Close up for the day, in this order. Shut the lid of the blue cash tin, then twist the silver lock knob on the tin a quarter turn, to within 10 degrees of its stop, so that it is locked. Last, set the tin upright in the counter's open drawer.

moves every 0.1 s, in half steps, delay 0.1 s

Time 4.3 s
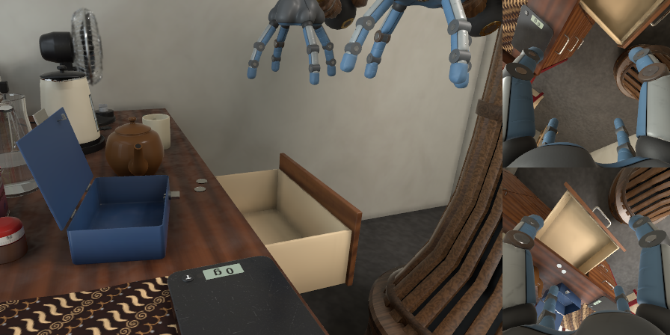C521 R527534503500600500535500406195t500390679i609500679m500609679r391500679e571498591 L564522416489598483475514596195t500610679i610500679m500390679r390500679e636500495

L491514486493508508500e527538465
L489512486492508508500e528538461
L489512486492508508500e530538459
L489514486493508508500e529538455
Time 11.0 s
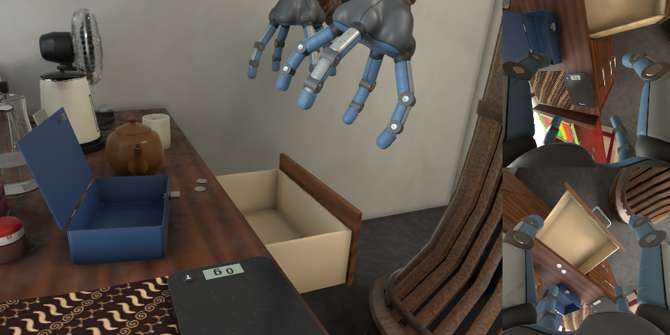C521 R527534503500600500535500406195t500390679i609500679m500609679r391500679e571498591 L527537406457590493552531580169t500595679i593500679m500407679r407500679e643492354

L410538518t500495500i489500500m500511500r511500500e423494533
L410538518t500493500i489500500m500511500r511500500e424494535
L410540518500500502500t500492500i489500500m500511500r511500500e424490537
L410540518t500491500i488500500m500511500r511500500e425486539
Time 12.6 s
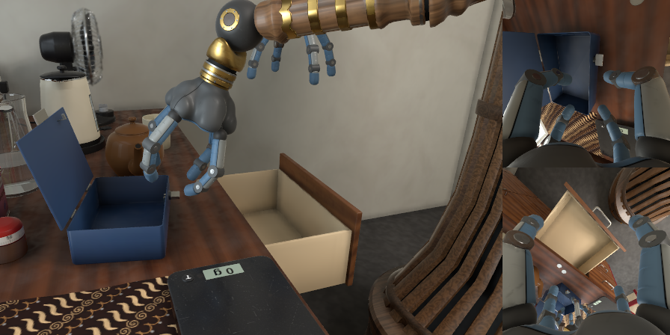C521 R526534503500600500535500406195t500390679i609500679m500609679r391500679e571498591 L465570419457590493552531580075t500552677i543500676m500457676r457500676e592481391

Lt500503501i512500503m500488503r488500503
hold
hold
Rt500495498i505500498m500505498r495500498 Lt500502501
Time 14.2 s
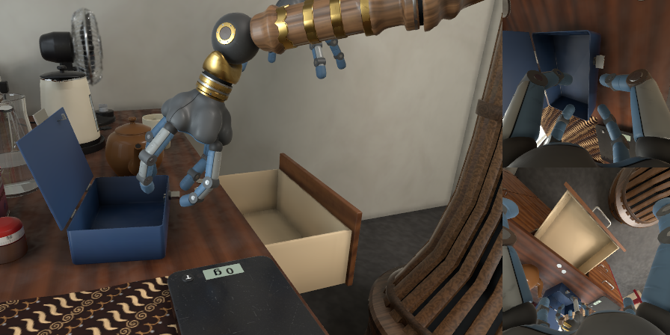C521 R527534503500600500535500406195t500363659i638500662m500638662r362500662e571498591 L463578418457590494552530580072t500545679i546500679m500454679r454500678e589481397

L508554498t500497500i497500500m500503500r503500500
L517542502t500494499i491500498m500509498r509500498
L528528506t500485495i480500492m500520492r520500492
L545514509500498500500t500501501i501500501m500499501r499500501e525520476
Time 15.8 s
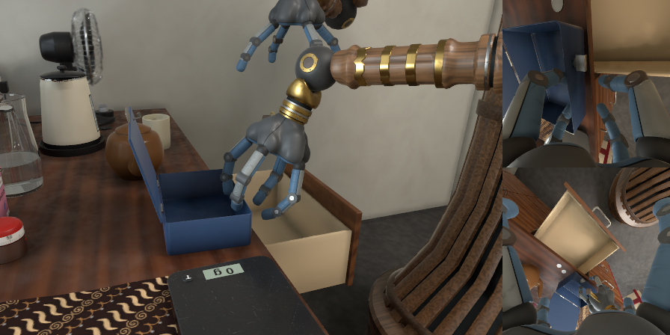C521 R527534503500600500535500406195t500363659i638500662m500638662r362500662e571498591 L501586429458590489544531584081t500550679i553501679m500449679r451500679e619503386

L489434496i505500499m500495500e482478482
L491412496i499499500m501500500e481474478
L495398497m500502500e481472478
L498394498e481470478
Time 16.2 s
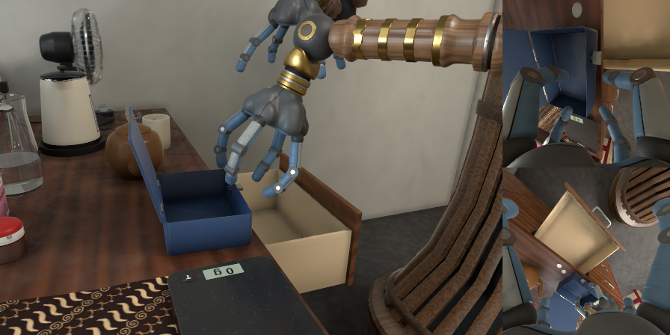C521 R526534503500600500535500406195t500363659i638500662m500638662r362500662e571498591 L499568429458590489543531585091t500555679i556500679m500444679r446500679e616498380

L498396498i498500500m500501500e475468479
L487404495i499500500e467464483
L471416490e459458491
L443434484e447452501
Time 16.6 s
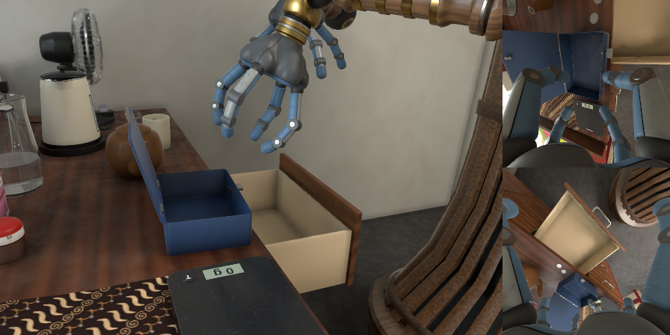C521 R527534503500600500535500406195t500363659i638500662m500638662r362500662e571498591 L495547428458590488543531585091t500555679i555500679m500445679r446500679e610491376

L421452478500500502500e437448512
L411460477e436448518
L408462475e436446524
L407464476499500504500e435444531
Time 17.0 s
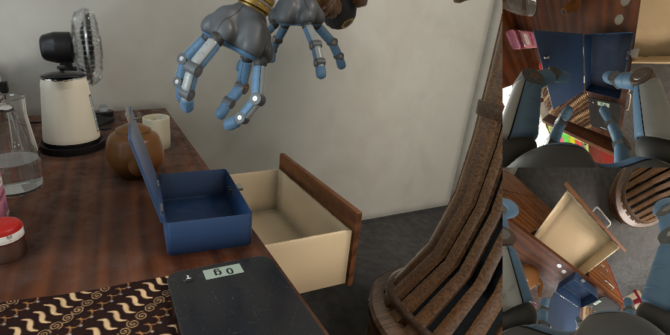C521 R526534503500600500535500406195t500363659i638500662m500638662r362500662e571498591 L475538423458590489543531585091t500555679i555500679m500445679r446500679e596479380

L407462476e438442536
L410462475e440442544
L417466475e445444549
L438474481499500504500e458456540
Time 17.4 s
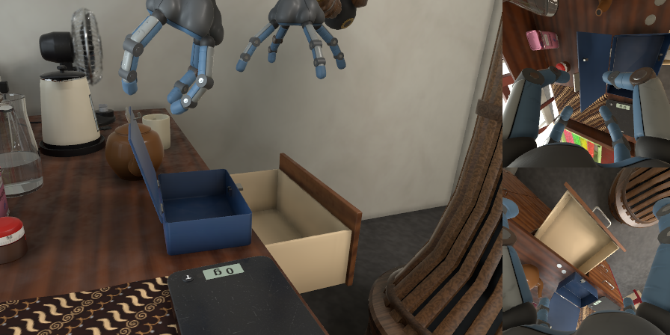C521 R527534503500600500535500406195t500363659i638500662m500638662r362500662e571498591 L455531418457589488543532585091t500555679i555500679m500445679r446500679e583466389

L462484486
L484492491
hold
hold
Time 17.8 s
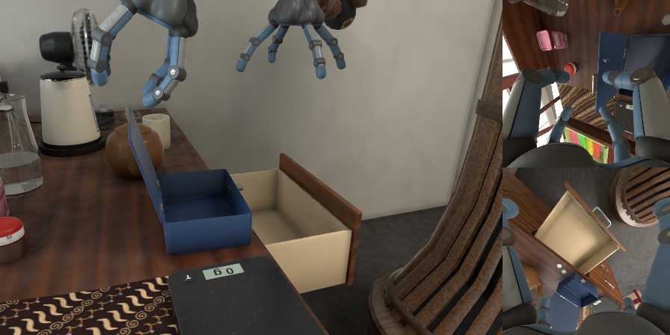C521 R527534503500600500535500406195t500363659i638500662m500638662r362500662e571498591 L449529417456589488542533585091t500555679i555500679m500445679r446500679e580462392

L503498497
hold
hold
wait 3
L500510498
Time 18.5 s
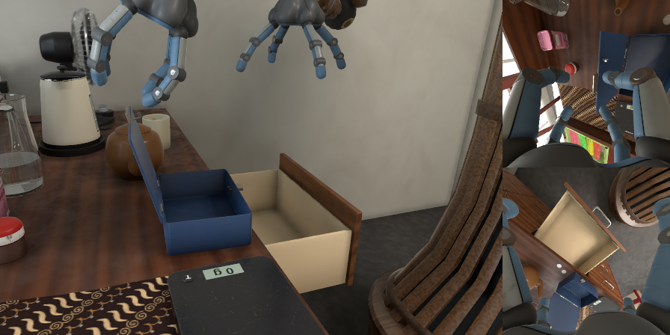C521 R527534503500600500535500406195t500363659i638500662m500638662r362500662e571498591 L449529417455589488542533585091t500555679i555500679m500445679r446500679e580463392

L496526499
L498546502
L503558503t500496500i498500500m500502500r503500500
L511564504t500491500i492500500m500508500r508500500
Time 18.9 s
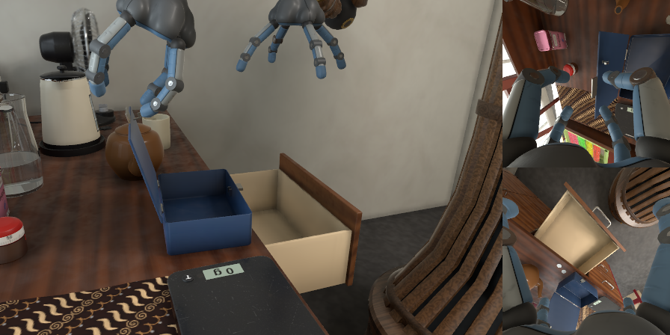C521 R527534503500600500535500406195t500363659i638500662m500638662r362500662e571498591 L448537417456589488542533585090t500555679i555500679m500445679r446500679e580465397

L521560502500498502500t500487500i489500500m500512500r512500500
L528550504499498504500t500487500i489500500m500512500r512500500e516528498
L536540506497500507500t500487500i488500500m500512500r512500500e525532484
L547516510496500511500t500487500i488500500m500512500r512500500e544544466
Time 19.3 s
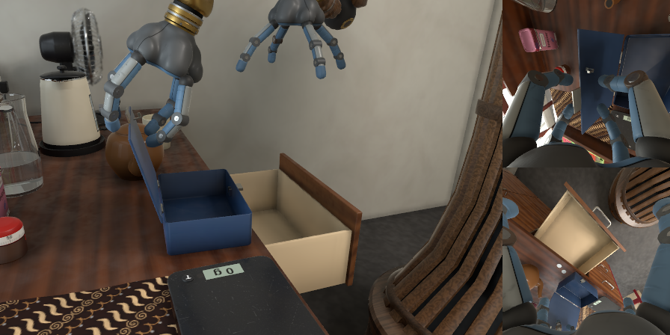C521 R527534503500600500535500406195t500363659i638500662m500638662r362500662e571498591 L452549418454588487541534585065t500541679i544500679m500456679r457500679e584473395

L559496516498500517500t500487500i488500500m500512500r512500500e557552453
L569490517496500519500t500492500i488500500m500497500r513500500e567558452
L578494520493500522500t500494500i488500500r506500500e577566460
L583504523492500526500t500496500i494500500r506500500e588572470
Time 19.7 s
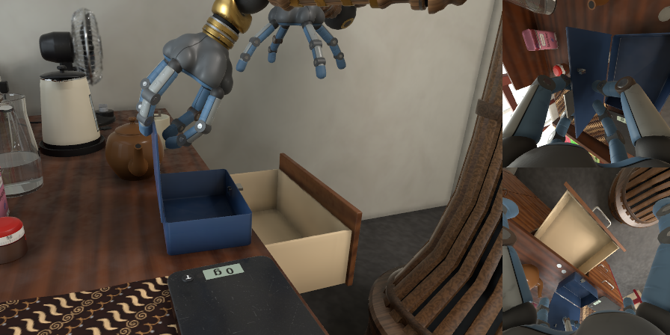C521 R527534503500600500535500406195t500363659i638500662m500638662r362500662e571498591 L467549422441579483535544583045t500527679i529500679m500462679r472500679e600486384

L585514524492500528500t500499499m500501499r501500499e595576483
R499500494 L583524523490500531500t500492496i490500495m500515496r513500495e598578499
R495502487500496502500e477484497 L579534522490500531500t500499500i498500500m500502500r502500500e601576512
R483506471500490502500e452460498 L572546519490500531500t500501501m500504501e599572523
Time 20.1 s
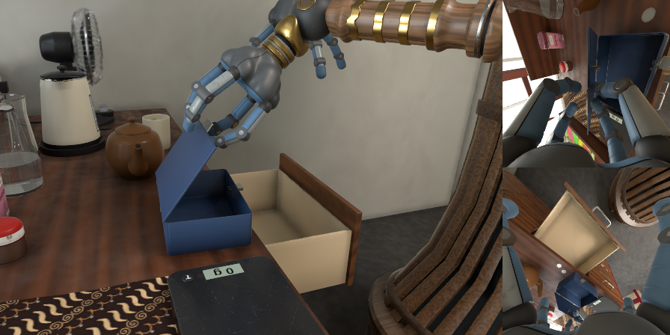C521 R526534502500600500535500406195t500363659i638500662m500638662r362500662e569497591 L482552426426565480525554580036t500522677i523500677m500466677r478500677e623504382

R469510452500484502500e428438489 L565556516490500531500m500505502e596566534
R457512434499480504500e409420479 L556562514490500531500m500510501e585556541
R450514421497478505500e412424462 L545562510492500528500t500491496i488500494m500511495r512500494e567544543
R447516418497476505500e432450441 L535558509493500524500t500482490i475500485m500521487r526500485e548534541
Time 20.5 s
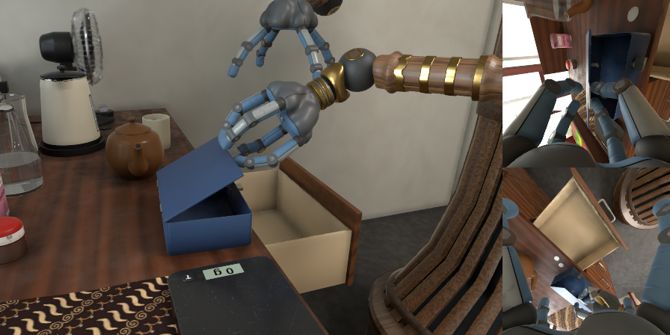C521 R518537490498600500547501412195t500363659i638500662m500638662r362500662e551481586 L495564430414545476512563577033t500525679i524500679m500472679r476500679e642516390

R446516416497474507500 L524552507494500520500t500485492i479500488m500514490r521500488e529524539
R446516416497474507500 L517548504494500518500t500508504i510500505m500497505r490500505e514516534
R446516416497474507500 L515546501494500518500t500514507i515502508r484499508e503512532
R446518416497474507500 L510540500495500515500t500515507i518503508r482499508e495508526
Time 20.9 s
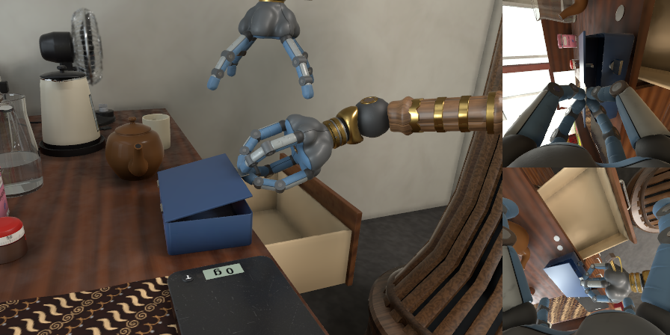C521 R505541472495600499563502423195t500363659i638500662m500638662r362500662e541475569 L499575431408530475502567574016t500517676i515499674m500481674r485501675e647521397

R446516416497474507500e478492417 L506530501496500511500t500505502i508501503m500497502r489499504
R446516416497474507500e485496415 L508516500t500499499i501500500r498499500
R447518418497474507500e483484414 L513504501i497500499r503500499
R450520421497476507500 L519496504r504500498
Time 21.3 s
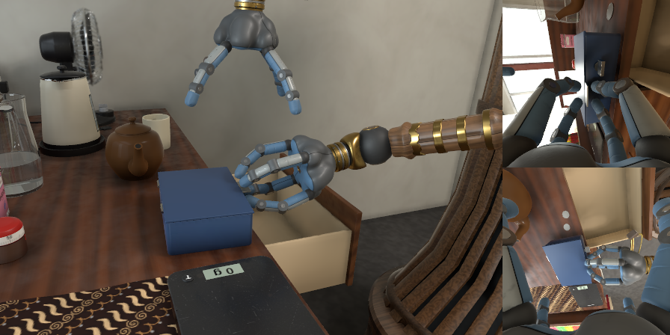C521 R492546453493600497578504437195t500363659i638500662m500638662r362500662e535471550 L500581432406523474497569572030t500526679i527500680m500476679r472500680e647521400

R453522424497478507500 L529494510i498500499
R459532435497482507500 L531490520501500504500r502500499
R468546450497490505500 L528484533499500506500
R475558462497496505500 L519480547497500507500
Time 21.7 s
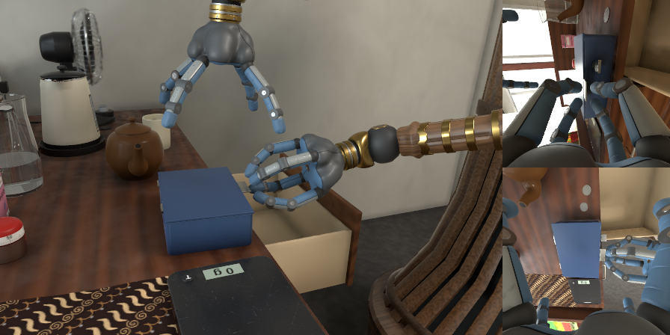C521 R482552438491599495586506450195t500363659i638500662m500638662r362500662e535469533 L506580435406522474496569573029t500525679i524500679m500476679r475500679e652523400

R481564471 L511478559496500509500
R485564479 L508480554496500509500
R487560480 L506486538497500507500
R490546484 L502490518499500504500
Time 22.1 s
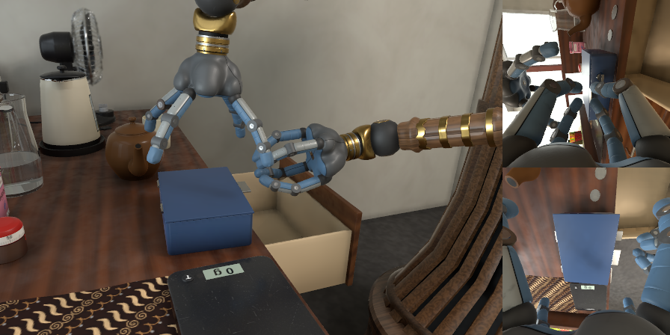C521 R476568431490599494587506450195t500363659i638500662m500638662r362500662e538472520 L508575447405516474492570571029t500525679i524500679m500476679r476500679e652524406

R496528491 L502496508
R499514496
hold
hold
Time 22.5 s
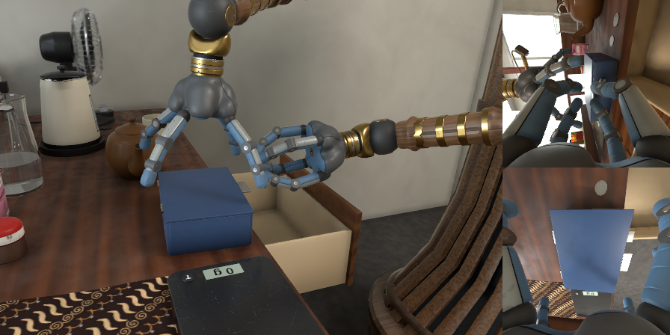C521 R475572429490599494586506450195t500363659i638500662m500638662r362500662e540472516 L508575448405515474492570571029t500525679i524500679m500476679r476500679e651524407

hold
hold
hold
R505498503
hold
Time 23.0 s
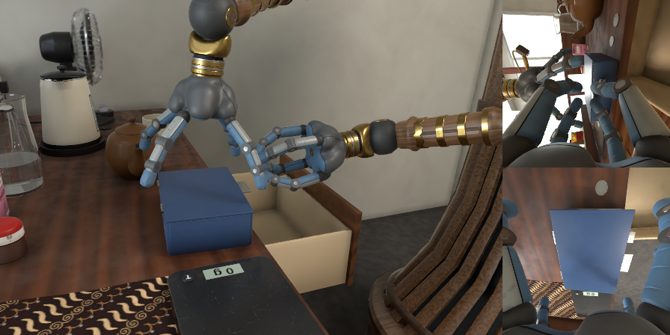C521 R475572429489599494586506450195t500363659i638500662m500638662r362500662e540473517 L508575448405515474492570571029t500525679i524500679m500476679r476500679e651524407

hold
hold
R504506501
R505518503
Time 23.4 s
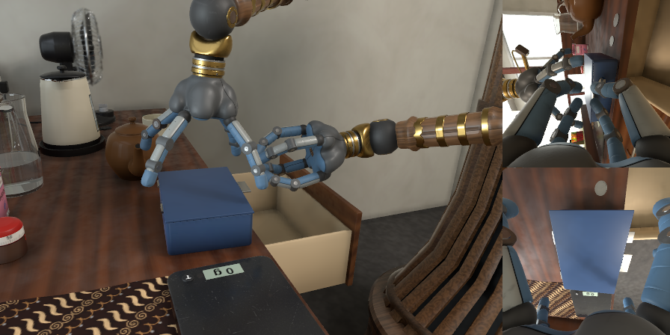C521 R476573429489599494586506450195t500363659i638500662m500638662r362500662e540473517 L508575448405515474492570571029t500525679i524500679m500476679r476500679e651524407

R505530503
R502536502t500503503i497500502m500497502r503500502e512502471
R502536502t500506505i494500503m500494503r506500503
R502532502
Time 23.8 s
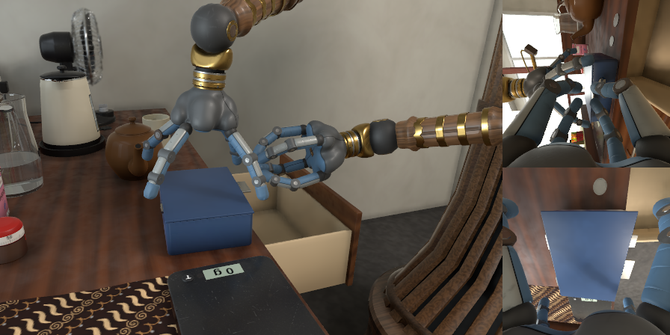C521 R476580430489599494587506450195t500364660i637500662m500637662r363500662e542474513 L508575448405515474492570571029t500525679i524500679m500476679r476500679e651524407

R504526501t500504503i495500502m500495502r505500502
R502514502t500502502i495500502m500495502r505500502
R502506502t500502502i495500503m500495503r505500503
Rt500503503
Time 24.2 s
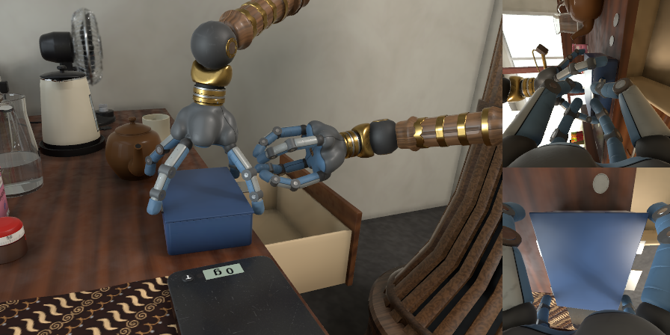C521 R476585430489599494586506450195t500369664i629500666m500629666r371500666e544476510 L508575448405515474492570571029t500525679i524500679m500476679r476500679e651524407

Rt500502501i496500502m500496502r504500502
Rt500510505i484500507m500484507r516500507
Rt500504503i495500504m500495504r505500504
Rt500508506i493500506m500493506r507500506
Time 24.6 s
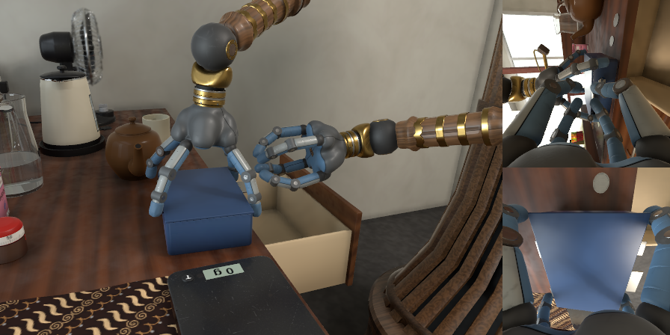C521 R476585430489599494586506450195t500376668i620500670m500620670r379500670e544476510 L508575448405515474492570571029t500525679i524500679m500476679r476500679e651524407

Rt500498500i504500498m500504498r496501499
Rt500508503i483500506m500484506r516501506
Rt500520506i464500509m500464509r535501509
R502498502t500528508i453499510m500452510r548501510
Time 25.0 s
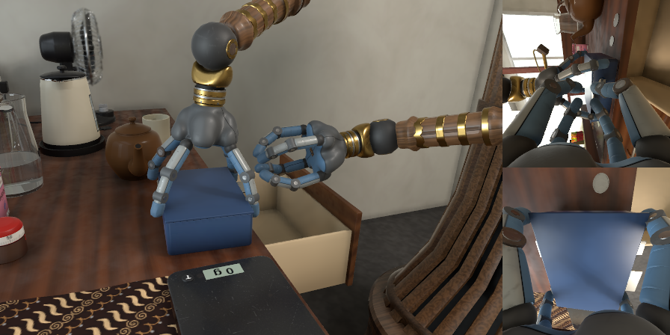C521 R476585430489599494586506450195t500378670i618501672m501618672r381499672e544476510 L508575448405515474492570571029t500525679i524500679m500476679r476500679e651524407

R502494502t500526507m497456508
R504488501t500525507i460492508m492460508r538509507
R504474501i461488507m489462507r534515506
R504458501i461485507r533518505
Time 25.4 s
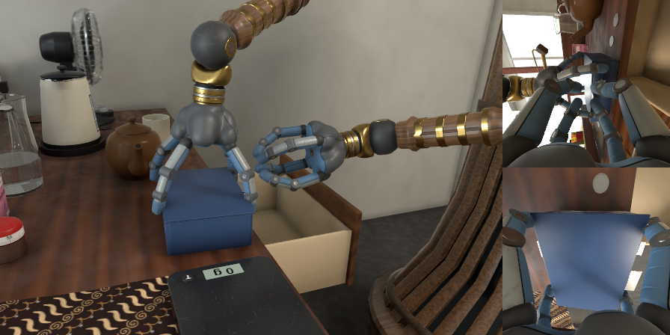C521 R476584430490599494587506450195t500384672i611508674m507610675r392490675e543475512 L508575448405515474492570571029t500525679i524500679m500476679r476500679e651524407

R509448504t501523506i461483507m488462506r533519505 L504496501
R515448505t501523506i462481507m487462507r533521505
R513460505
R511476502t501523506i462479506m485462506r533523504
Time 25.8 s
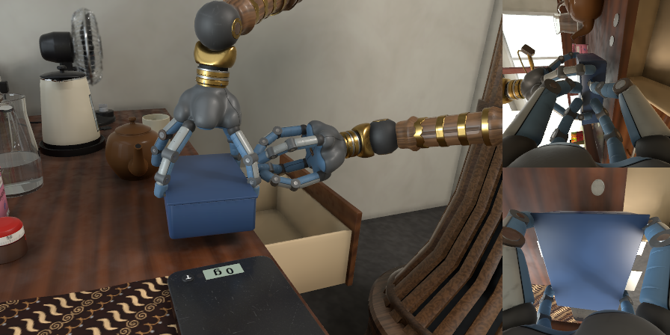C521 R478574430489599494586507450195t500384672i611507674m507610674r392491675e540474520 L508575448405515474492570571029t500525679i524500679m500476679r476500679e651524407

R506488501t501523506i462477506r533524504
R502492502t501523506i462476506m484462506r533525504
Rt502524506i462475506m483462506r533526504
Rt502524506i462474505m482462506r533527504
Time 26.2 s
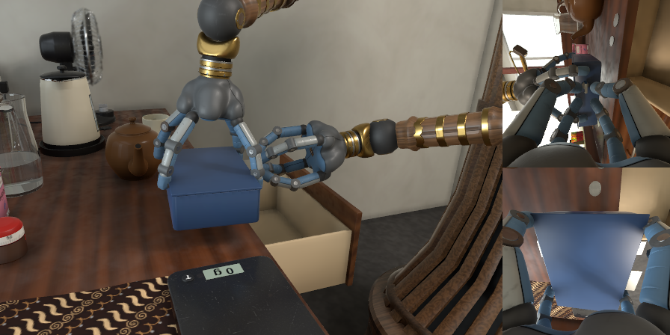C521 R479573430489599494586507450195t500383672i611507674m507611674r392492675e540474520 L508575448405515474492570571029t500525679i524500679m500476679r476500679e651524407

Rt502524506i462472505m481462506r533528504 L502498500
Rt502524507i462471505m480462506r533529504 L495500497500500502500
Rt502524507i462470505m479462506r533530503 L489502494501500504500
Rt503524507i462469505m478462506r533531503 L484504493
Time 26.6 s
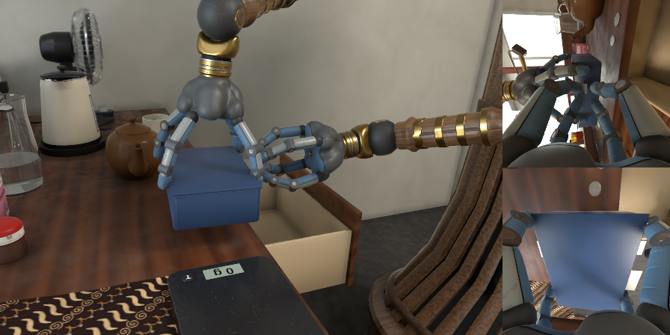C521 R479572430489599494586507450195t500383672i611506674m508611674r391493675e540474520 L506575447404514474491570571029t500525679i524500679m500476679r476500679e650524408

Rt503525507m477462506r533532503 L480502492498500502500
Rt503525507m476462506 L480500492
Rt503525507 L480498494t500497500i498500500m500503500r502500500
Rt503525507m475462506 L485498495t500495500i495500500m500505500r505500500
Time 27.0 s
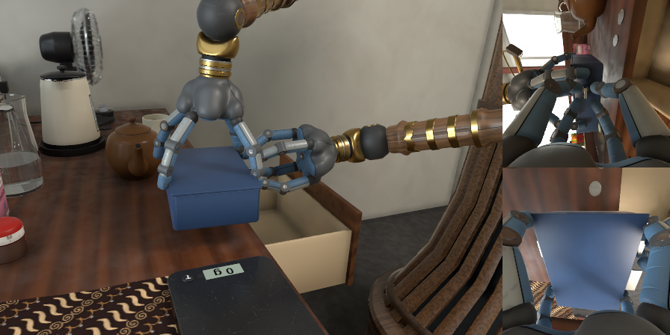C521 R479573430489599494586507450195t500383672i611506674m507611674r391493675e540474520 L501576446404512474490570571028t500524679i524500679m500477679r476500679e646523409

Rt504525507m474462505 L491496498
Rt504525507m473462505 L497498497t500499500i499500500m500501500r501500500
Rt504525507 Lt500493496i489500494m500510494r511500494
Rt504525507m472462505r534532503 Lt500485492i479500488m499520488r521500488
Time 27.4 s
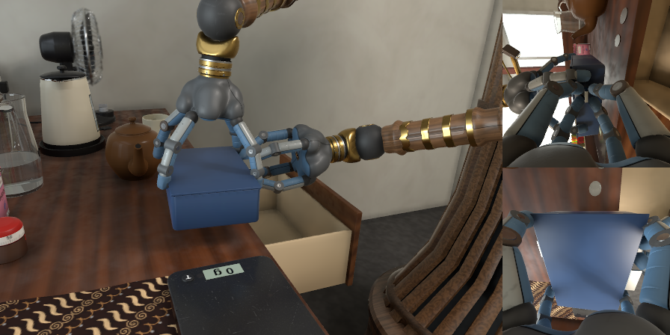C521 R479573430489599494586507450195t500383672i611506674m507611674r391493675e540474520 L500576445404512474490570571017t500520678i519500678m501483677r481500678e644523409

Rt504525507m471462505 L502498500t500483491i476500486m499522487r524500486
Rt504525506i463468504 Lt500480488i472501481m499528481r529499480
Rt505525507m470462504 L502498502498500500500t500485490i478502485m498523484r522497485
Rt505525507m469462504 L504498501485502495500t500484490i477503485m497524484
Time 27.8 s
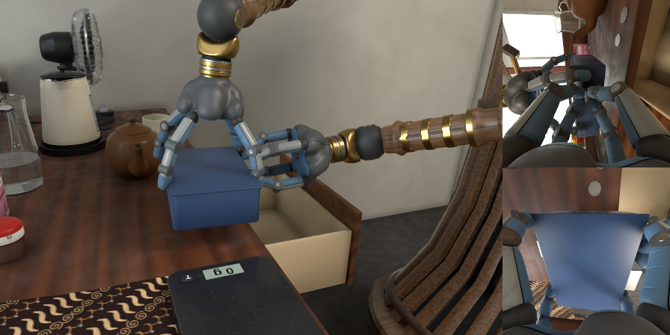C521 R479573430489599494586506450195t500383672i611506674m507611674r391493675e540474520 L500576445404512474490571570006t500514676i513498675m502488675r488502674e644523409

Rt505525507 L504498501467506489500t500483489i475503483m497526482r523496484
Rt505525507m468462504 L504498501446508485500i474504482m498526481r524495483
Rt505525507 L504498501430508481500t500483489i473506481m499527481r525493482
Rt505525507 L502498502421510476500t500481486i470507477m500529477r529492478e479490486
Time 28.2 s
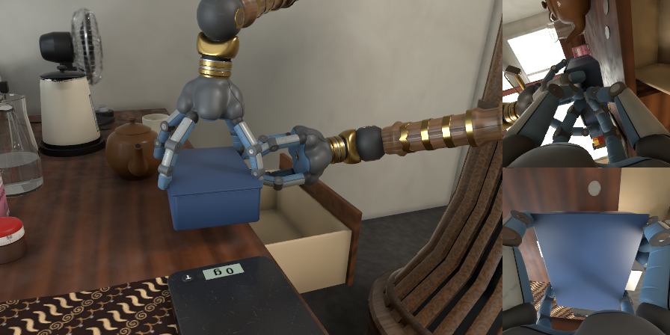C521 R479573430490599494586506450195t500383672i611506674m507611674r391493675e540474520 L500576445404511474501592538004t500512675i513496675m500489675r488504675e643522407

Rt505526507 L502498502415510476500t500479485i467508474m500532474r532491475
Rt506526507 L502500502414510474500i468509474r531490475
Rt506526507 L504498501414510474500m501532474
Rt506526507 L504498501414512474500i468510474r531489476e473486481
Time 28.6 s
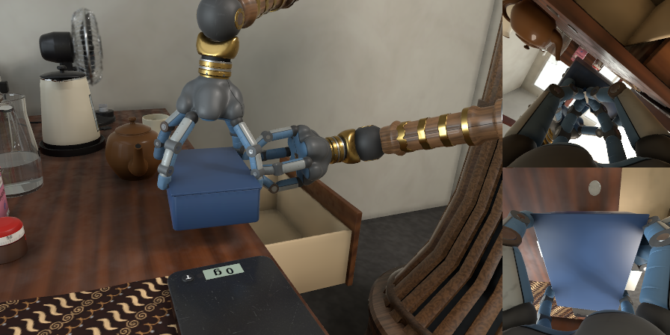C521 R479573430490599494586506450195t500383672i611506674m507611674r391493675e540474521 L500576445404512474519595473003t500512675i512496675m500489674r488504674e639520404

Rt506526507 L504498501415512476500r531488476
Rt506526507 L502500502417510475500
Rt506526507 L502500500423508476500i468511474r530487476
Rt506526507i462468504r533532503 L504498501432508480500
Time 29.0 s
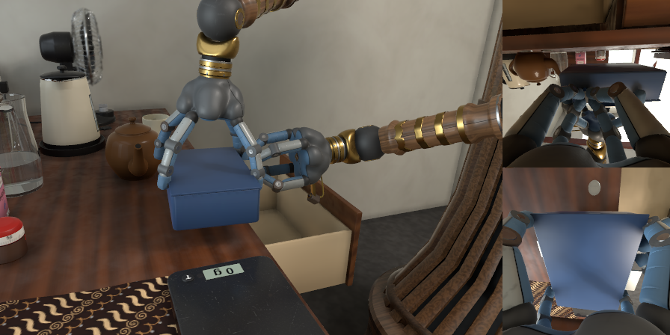C521 R479573430489599494586506450195t500383672i611506674m506611674r391493675e540474521 L500576445404512474528556422003t500512675i512496675m500489674r488504674e634517401

Rt506526507 L504498501443508482500i468512474r530486476e477486489
Rt506526507 L504498501456506485500t500479485i467513474r531485476
Rt507526507 L502500500467504489500i468516474m503532475r531483476
Rt507526507 L502500502480502494500i468517473m504532474r532482475
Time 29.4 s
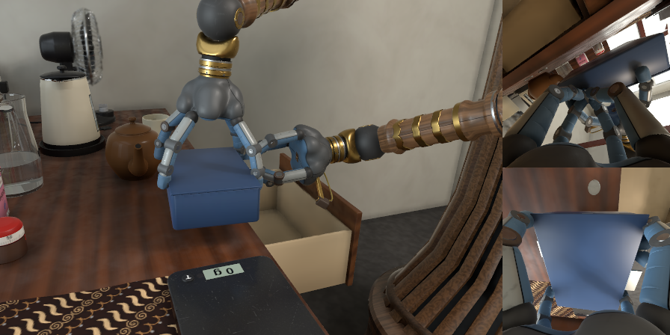C521 R479573430490599493586505450195t500383672i611506674m506611674r391493675e540474521 L500576445404512474528523407002t500511675i511493675m498489674r488506674e630515399

Rt507526507 L504498501i468519473m505532474r532480475
Rt507526507 L504498501i468520473r532479475
Rt507526507 L504498501497502497500i468521473r532478475
Rt507526507 Li468522473m506532474r532477474
